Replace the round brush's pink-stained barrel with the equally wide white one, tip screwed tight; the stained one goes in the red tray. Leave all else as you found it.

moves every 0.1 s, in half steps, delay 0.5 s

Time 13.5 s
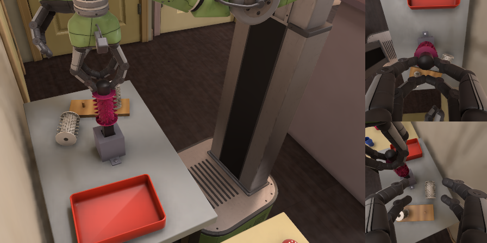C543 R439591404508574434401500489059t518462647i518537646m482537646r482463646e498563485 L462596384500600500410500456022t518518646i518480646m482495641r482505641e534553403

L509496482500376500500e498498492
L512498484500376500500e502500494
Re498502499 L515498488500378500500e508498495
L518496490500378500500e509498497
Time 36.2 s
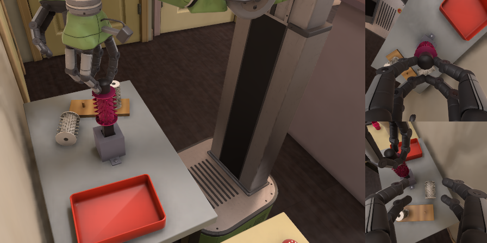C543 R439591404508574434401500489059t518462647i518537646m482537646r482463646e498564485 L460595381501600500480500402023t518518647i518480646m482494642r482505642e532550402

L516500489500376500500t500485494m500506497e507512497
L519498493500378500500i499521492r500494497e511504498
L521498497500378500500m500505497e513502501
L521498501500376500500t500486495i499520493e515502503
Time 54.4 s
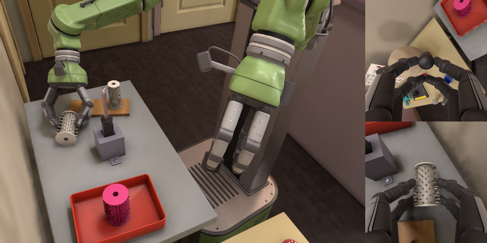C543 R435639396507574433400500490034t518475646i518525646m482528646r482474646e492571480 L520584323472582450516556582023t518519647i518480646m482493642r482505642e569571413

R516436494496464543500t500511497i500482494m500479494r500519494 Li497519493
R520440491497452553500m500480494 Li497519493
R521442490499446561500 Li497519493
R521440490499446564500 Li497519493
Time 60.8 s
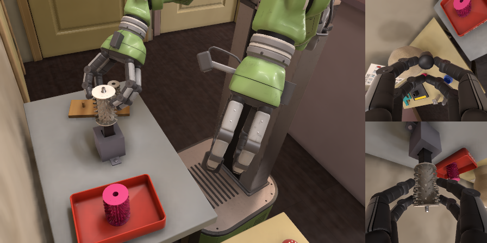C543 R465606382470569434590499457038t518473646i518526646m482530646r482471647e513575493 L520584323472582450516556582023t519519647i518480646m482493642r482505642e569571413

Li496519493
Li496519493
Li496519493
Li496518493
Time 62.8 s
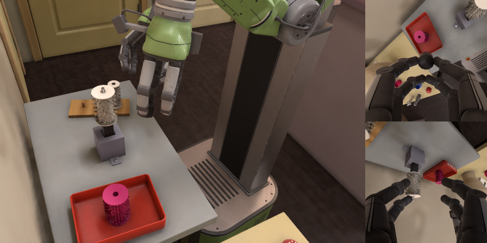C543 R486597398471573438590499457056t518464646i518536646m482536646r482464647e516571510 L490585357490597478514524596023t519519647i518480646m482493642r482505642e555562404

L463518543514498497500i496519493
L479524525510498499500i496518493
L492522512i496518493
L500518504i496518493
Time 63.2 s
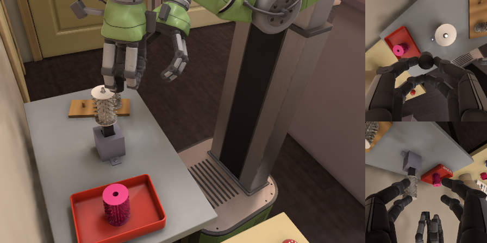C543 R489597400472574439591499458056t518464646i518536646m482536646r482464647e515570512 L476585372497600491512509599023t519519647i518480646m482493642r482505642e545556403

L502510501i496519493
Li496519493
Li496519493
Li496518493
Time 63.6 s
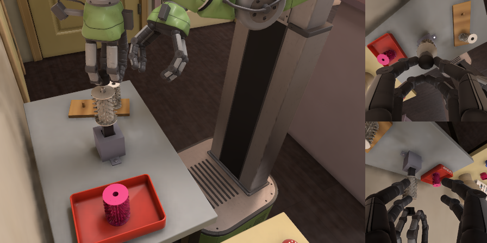C543 R489598400472574439591499458056t518464646i518536646m482536646r482464647e515570512 L469590380500600500509500600023t519519647i518480646m482493642r482505642e537554402

Li496518493
L502500501i496518493
L502504501i496518493
L500506500i496519493
L500508500i496519493
L502508501i496518493
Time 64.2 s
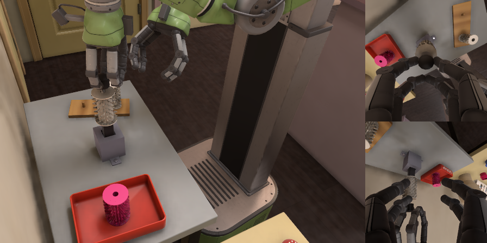C543 R489598400472574439591499458056t518464646i518536646m482536646r482464647e515570512 L469591380500600500509500600023t519519647i518480646m482493642r482505642e537557402

L502508501i496518493
L502508501i496518493
L503508499i496518493
L503506499i496518493
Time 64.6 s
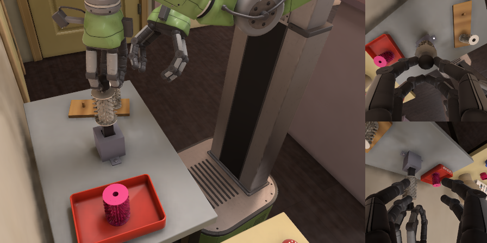C543 R489598399472574439591499458056t518464646i518536646m482536646r482464647e515570512 L468593380500600500509500600023t519519647i518480646m482493642r482505642e537557402

L502498501i496519493m500505498
L502498501t500485494i496519493r500495498
Li496519493
Li496519493
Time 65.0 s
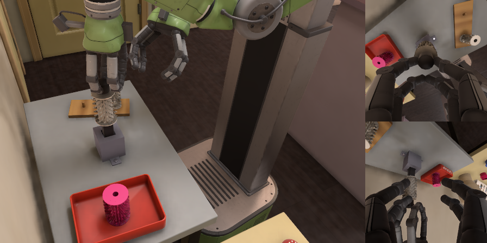C543 R489598399472574439591499458056t518464646i518536646m482536646r482464647e515570512 L468595380500600500509500600023t519519647i518480646m482493642r482505642e537559402

Li496519493
Li496519493
L503500502500502500500i496520493m500506498
L501500498500536500500i496520492r500494497
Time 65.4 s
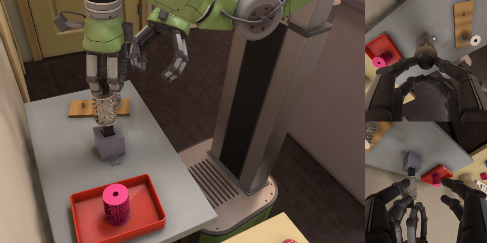C543 R489598399472574439591499458056t518464646i518536646m482536646r482464647e515570512 L468595380500600500509500600023t519519647i518480646m482493642r482505642e537560402

L499500490500584500500i496520492
L495502485498614499500i496520493r500495498
L493502486498622499500i496520493
L488502490500624500500i496519493m500505498
L485502493500624500500t500486495i496519493
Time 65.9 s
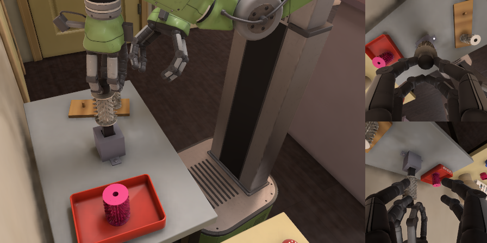C543 R489597400472574439591499458056t518464646i518536646m482536646r482464647e515570512 L468595380500600500513500599023t519519647i518480646m482493643r482505642e537560402

L485502497500624500500i496519493
Re500502500 L483502501500624500500i496519493e491472499
L484500506500624500500t500487495i496519493m500504498r500496498
L485502512500622500500i496519493
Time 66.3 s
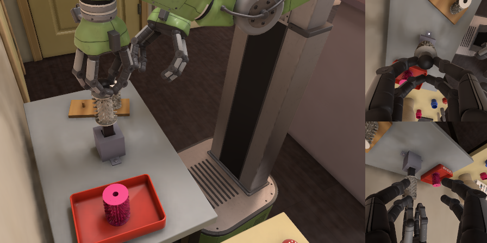C543 R489597399472574439591499458056t518464646i518536646m482536646r482464647e515570512 L467595377500600500581500559023t519518647i518480646m482493643r482505643e536556401

L487502513499622502500i496519493
L489500517499624502500t500486495i496519493r500495498
L493502519500624500500i496520493m500505498
L497502519500624500500i496520493
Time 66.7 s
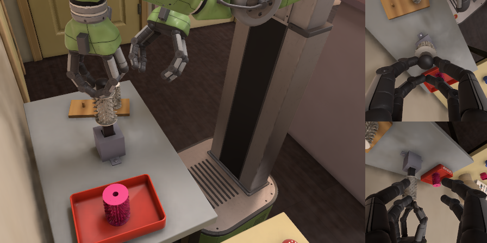C543 R489597400472574439591499458056t518464646i518536646m482536646r482464647e515571512 L463595376500600500596500474023t519518647i518480646m482493643r482505643e534552400

Re500502500 L503502521500624500500i496520493e509478508
L506502520499622502500i496519493
L510502518500622500500i496519493
L515502517500624500500i496519493
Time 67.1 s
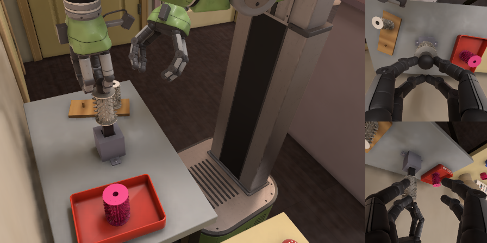C543 R489598399472574439591499458056t518464646i518536646m482536646r482464647e515571512 L460595379500600500540500408023t519518647i518480646m482493643r482505643e533547401

L517502514500624500500i496519493e517498506
L520502510500624500500i496519493e518508505
L521502504500624500500i496519493m500504498e517512504
Re500496500 L522502500501622498500i496519493e516514501
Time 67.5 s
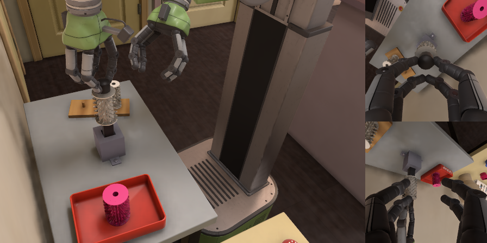C543 R489598400472574439591499458056t518464646i518536646m482536646r482464647e515571512 L460595383500600500453500412023t519518647i518480646m482493643r482505643e534543403

L521502497501622498500t500487495i496519493r500496498e514514500
L520502494501624498500i496519493e514508500
L519502489500624500500t500486495i496519493m500505498r500495498e513506499
L514502485500622500500t500487496i497518494e509506497
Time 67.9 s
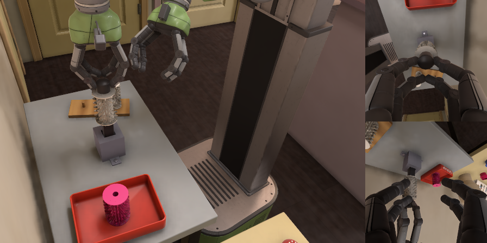C543 R489598400472574439591499458056t518464646i518536646m482536646r482464647e515571512 L463595385500600499402500483023t519518647i518480646m482493643r482505643e537542404

L510502488501586498500t500494498i498508498m500502499r500498499
L508502495501538498500t500501500i500500501m500499500r500501500
Lt500501500i500499500
L502502501t500502500i500499500m500498500r500502500
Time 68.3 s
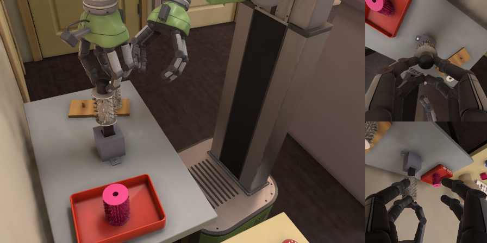C543 R489598400472574439591499458056t518464646i518536646m482536646r482464647e515571512 L467595384500600500425500566023t519518647i518480646m482493643r482505643e540544405

L502502501500500500500t500502500i500498500m500498500r500502500
Lt500504500i500496500m500496500r500504500
Lt499505499i500493499m500489502r500513502
Lt499503499i500495500m500488503r500514503
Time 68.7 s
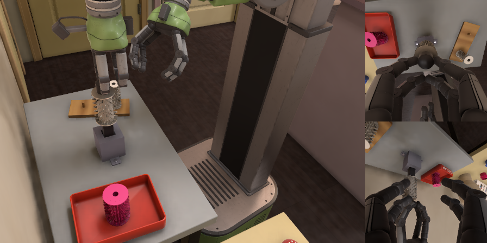C543 R489597399472574439591499458056t518464646i518536646m482536646r482464647e515571511 L468595382500600500467500594025t520520647i518479647m482492643r482506643e541544404

Li500499500m500490503r500512503
L502498501500498500500i500502500m500494502r500507502
L500498504500464500500i500503500m500496501r500504501
L495498511500416500500
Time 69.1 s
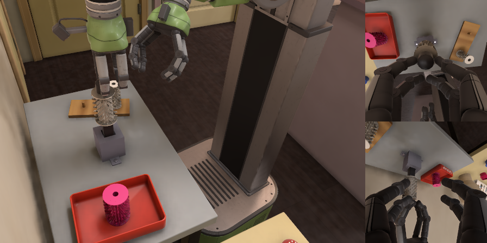C543 R489598399472574439591499458056t518464646i518536646m482536646r482464647e515571511 L468595382500600500467500594034t519524647i518474647m482487643r482511643e541544404

L490498515500386500500
L487500513500378500500i500501500
L485500509500376500500
L484498506500376500500
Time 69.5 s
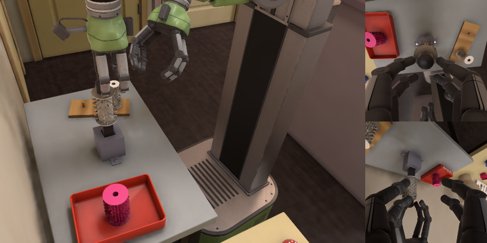C543 R489597399472574439591499458056t518464646i518536646m482536646r482464647e515571511 L468595382500600500464500593036t519525646i518473647m482477646r482523646e541544404

L484498502500376500500
L485500497500376500500
L485500493500376500500
L486498489500376500500
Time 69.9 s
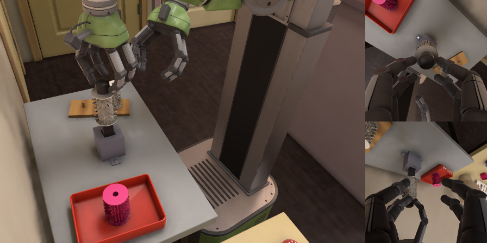C543 R489598399472574439591499458056t518464646i518536646m482536646r482464647e515571511 L466595385500600500408500538034t519525646i518475647m482476647r482524646e539548404

L491498485500378500500
L494500484500378500500
L498500484500376500500e491510492
L502498482500376500500e497502493
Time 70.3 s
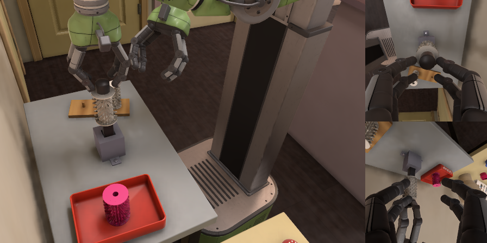C543 R489598400472574439591499458056t518464646i518536646m482536646r482464647e515571511 L462595385500600500413500451034t519525646i518475646m482476647r482524646e535552403

L507498481498378499500e500500493
Re500496500 L511498483498378499500e503502495
L513500487500376500500e505502496
Re500498500 L515500491500376500500e511498498
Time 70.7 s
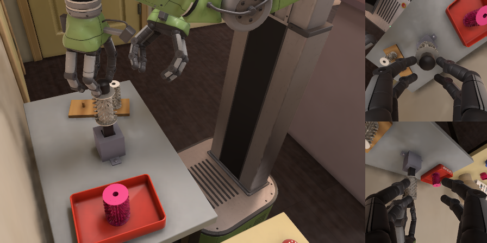C543 R489598399472574439591499458056t518464646i518536646m482536646r482464647e515571512 L460595382500600500484500401034t519525646i518475646m482476647r482524646e531555402

L519500493500376500500e513500499
Re500502500 L521498497500376500500e518498502
Re500504500 L521498501500376500500e518498505
Re501504498 L520500506500378500500e517498506
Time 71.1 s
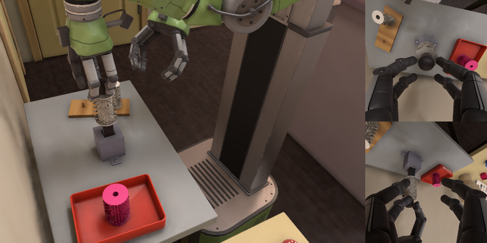C543 R489597399472574439591499458056t518464646i518536646m482536646r482464647e515571512 L461595377500600500575500434034t519525646i518475646m482476647r482524646e531556400

L518500509498378499500e513506506
L517498511498376499500e508514505
Re501492503 L512500515500376500500e507522504
L508498517500378500500t500499500i500501500m500501500r500499500
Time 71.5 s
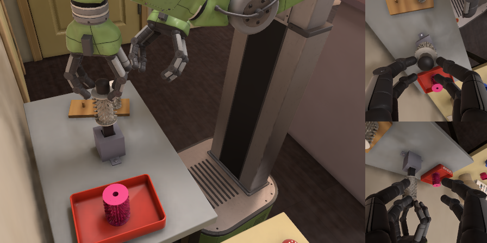C543 R489597399472574439591499458056t518464646i518536646m482536646r482464647e515571512 L465595377500600500600500507034t519525646i518475646m482476647r482524646e534556400

L506498513500414500500t500494500i500505500m500505500r500496500
L506502506500462500500t500490500
Lt500496500i500505500m500505500r500496500
Lt500501500i500500499m500505500r500496500
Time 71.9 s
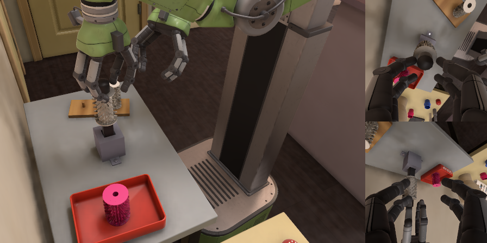C543 R489598399472574439591499458056t518464646i518536646m482536646r482464647e515572511 L468596378501600500557500582034t519525646i518475646m482476647r482524646e537557401

L502498501500500500500m500504500r500496500
Lt500497499i500503499m500502499r500499499
Lt500490497i500513497m500510496r500491497
Lt500484495i500522493m500518492r500482493
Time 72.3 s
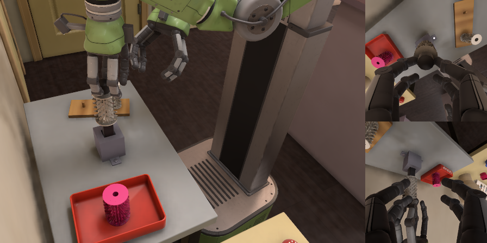C543 R489598400472574439591499458056t518464646i518536646m482536646r482464647e515571512 L469596380500600500510500600026t519519647i518477647m482480647r482521646e537560402

Lt500482493i500526490m500521491r500479491
Lm500514493r500486493
Lt500482493i500526489m500511495r500488495
hold
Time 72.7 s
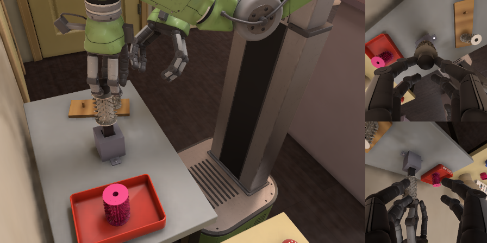C543 R489598399472574439591499458056t518464646i518536646m482536646r482464647e515571512 L469595380500600500510500600026t519520647i518478646m482484646r482517646e537560402

hold
L499500494500550500500t500480491i500529487m500514493r500486492
L496500488500600500500
L494498484500620500500
L490498486500622500500t499479491i500530486m500515492r500485492
L487500491500624500500
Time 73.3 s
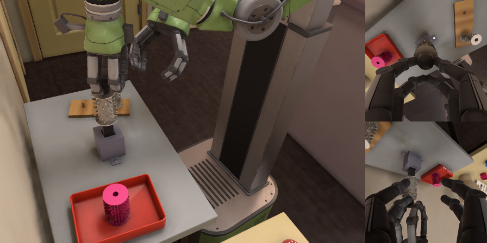C543 R489598399472574439591499458056t518464646i518536646m482536646r482464647e515571512 L469595380500600500510500600023t519518646i518480646m482495642r482506643e537560402

L484500495502624501500i500531486
L484498499502624501500
Re500502500 L482498503499624502500e491472499
L484498506499624502500
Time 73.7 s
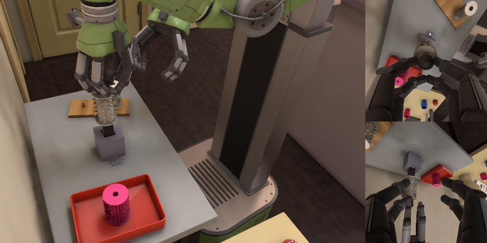C543 R489598399472574439591499458056t518464646i518536646m482536646r482464647e515571512 L467596378501600500570500572023t519518646i518480646m482495642r482506642e536558401

L486498510500624500500
L489500514500622500500
L490498515499622502500
L495498518500624500500
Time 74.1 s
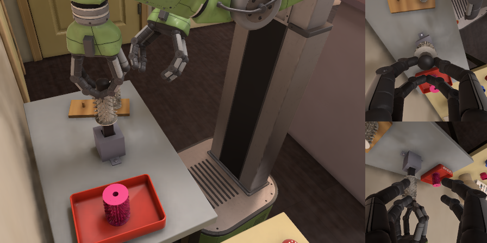C543 R489598399472574439591499458056t518464646i518536646m482536646r482464647e515571512 L464596376500600500599500489023t518518646i518480646m482495642r482506642e534553400

L499500521500624500500
L503500521502622501500
L507498519500622500500
L513500518500624500500
